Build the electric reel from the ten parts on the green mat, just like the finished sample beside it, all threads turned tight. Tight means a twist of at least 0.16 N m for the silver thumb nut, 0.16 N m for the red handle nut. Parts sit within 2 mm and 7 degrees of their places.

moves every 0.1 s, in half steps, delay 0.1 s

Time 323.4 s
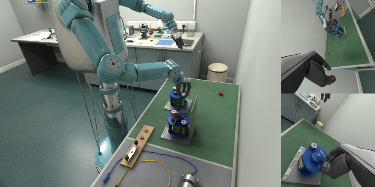C533 R541641462501600500576499565011t514535624i525561625m502561625e462575415 L557613570533594508476500597011t516472624i516435625m506457574e488547637

R502500500500540500500t506534483i496482492m503481490
R500500500500532500500t506533484i496482493m500480490
Rt507535483
R498500502t508538480i494480491m496478488
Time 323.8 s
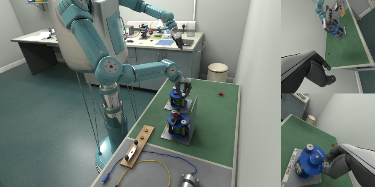C533 R542641462500600500587500548013t513534624i526561625m509563626e459577417 L557613570533594508476500597011t516472624i516435625m506457574e488547637

Rt507536482i494481492m496479489
Rt508536482
Rt510537480i496478491m504482491
R504498498i496478490m505484492
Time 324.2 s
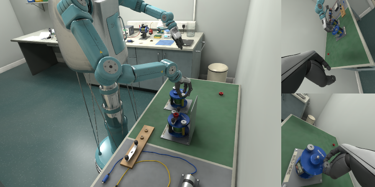C533 R541641462500600500587500549010t512535623i525562625m500557623e459578417 L557613570533594508476500597011t516472624i516435625m506457574e488547637

Ri494477490
hold
Ri494475489m502486493
Rt506537480i502474489m502489494
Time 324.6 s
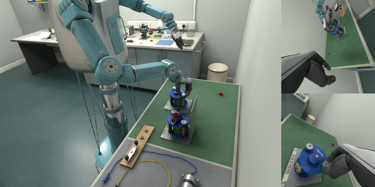C533 R542641461500600500588500548009t516535624i516565625m504553622e459577416 L557613570533594508476500597011t516472624i516435625m506457574e488547637

Ri505473489m501499500
R500500502500500500500t505535481i504472488m501505503
Rt506532484i501472489m500495498
Rt507531483i499476491m500491496
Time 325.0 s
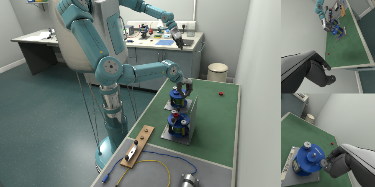C533 R543641459501600499588499548000t513546620i522563625m505551621e459577416 L558613570533594508476500597011t516472624i516435625m506457574e488547637

Rm499488494
Ri501482493m498488494
Rt504526484m497487493
Ri499481492m496487494
